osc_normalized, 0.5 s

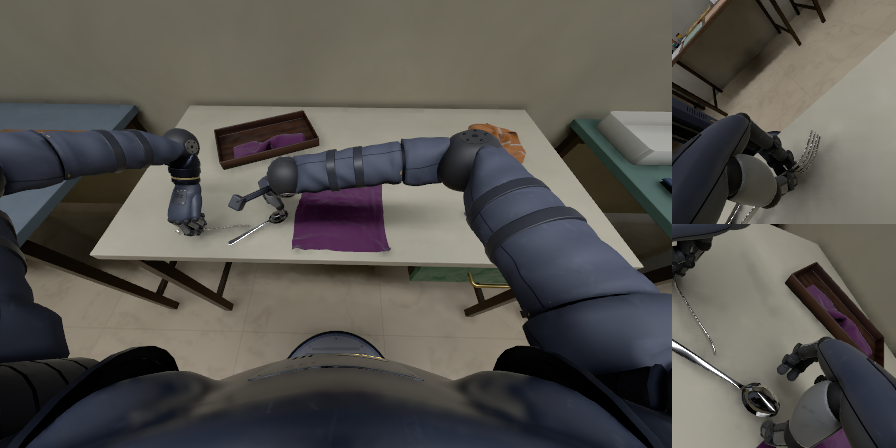R 501 166 899, 0 0 -100, 82 58 0, 55, tips 15 12 124, 24 82 125, 6 83 125, -10 41 66, -21 39 59. L 453 388 870, 0 0 -100, 99 -15 0, 0, tips 15 -39 124, 23 -51 125, 5 -53 125, -10 -43 56, -22 -42 51. Base. Head 0 57. Camera 120 0 1403, 54 0 -84, 0 -100 0

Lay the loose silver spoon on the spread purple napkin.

[-0.048, 0.060, -0.135, -0.004, -0.008, -0.048, -0.15, 0.000, 0.000, 0.000, 0.000, 0.000, 0.000, 0.000, 0.000, 0.000, 0.000, 0.000, 0.000, 0.000, 0.000, 0.000, 0.030, 0.048, 0.102, 0.000, 0.000, 0.000, 1.00, 0.000, 0.000, 0.000, 0.000, 0.000, 0.000, 0.000, 0.000, 0.000, 0.000, 0.000, 0.000, 0.000, 0.000, 0.000, 0.000, 0.000, 0.000, 0.000, 0.000]
